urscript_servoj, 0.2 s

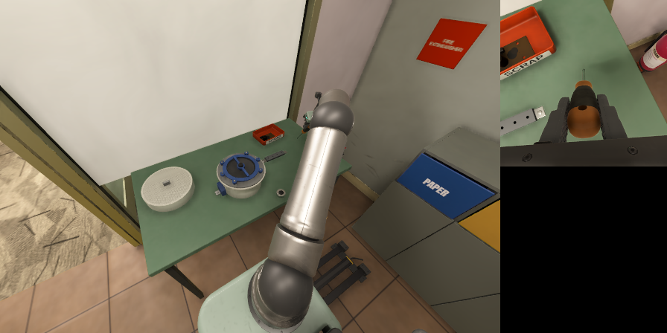R joints 52 51 0 62 24 43 -49, 550 -565 166, 48 -16 -86, -32 -95 0, 31. Torso joints 512. Base. Camera 2 110 723, 59 -34 -73, -50 -86 0
servoj([0.9158, 0.8954, -0.0051, 1.0907, 0.4271, 0.7502, -0.8497])
rq_move(183)
set_torso([0.512])
set_base([0.000, 0.000, 0.0000])

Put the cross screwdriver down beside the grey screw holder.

servoj([0.9187, 0.9062, 0.0007, 1.1047, 0.4308, 0.7264, -0.8597])
rq_move(205)
